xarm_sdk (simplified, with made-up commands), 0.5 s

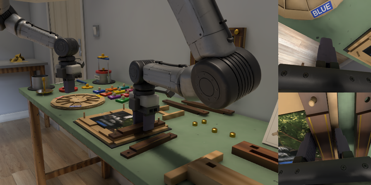R 221 -143 35, -1 0 -100, -40 -92 0, 41. L 280 231 99, 0 0 -100, 0 -100 0, 0. Base. Camera -458 -497 325, 85 47 -23, 48 -88 0
right.set_servo_cartesian([220.9, -143.3, 35.2, -180.0, 0.4, -23.8])
right.set_gripper_position(366)
left.set_servo_cartesian([280.2, 230.7, 99.0, 179.8, 0.0, -0.3])
left.set_gripper_position(0)
base.move(0.0, 0.0, 0.0)

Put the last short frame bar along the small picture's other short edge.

right.set_servo_cartesian([220.1, -143.4, 42.1, -180.0, 0.3, -23.5])
right.set_gripper_position(433)
left.set_servo_cartesian([280.3, 230.4, 99.0, 179.8, 0.0, -0.3])
